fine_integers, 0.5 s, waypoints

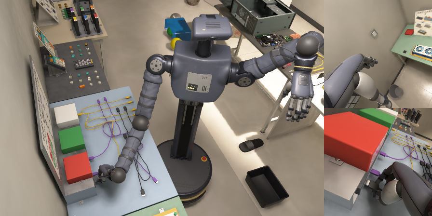R 507 -460 44, 14 -31 -94, -88 -48 3, 5, tips 15 33 123, 16 62 124, 6 45 63, -10 43 56, -22 42 51. L 451 302 704, 0 0 -100, -100 0 0, 96, tips 15 12 123, 21 -106 124, 4 -106 125, -13 -107 122, -28 -104 102. Base. Camera 1191 -116 1423, -67 -4 -74, -11 99 5
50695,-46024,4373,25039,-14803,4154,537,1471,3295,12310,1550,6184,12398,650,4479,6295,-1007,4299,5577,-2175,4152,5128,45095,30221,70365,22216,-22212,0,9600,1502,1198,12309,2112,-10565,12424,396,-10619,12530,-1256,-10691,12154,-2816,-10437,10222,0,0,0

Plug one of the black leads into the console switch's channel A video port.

51011,-46591,4424,25048,-14787,4189,0,1779,5481,11448,1920,4143,11554,640,4363,6326,-1025,4258,5586,-2113,4070,5203,45095,30231,70373,22213,-22216,0,9600,1502,1197,12309,2112,-10565,12424,396,-10619,12530,-1256,-10691,12154,-2816,-10437,10222,9,-2,9
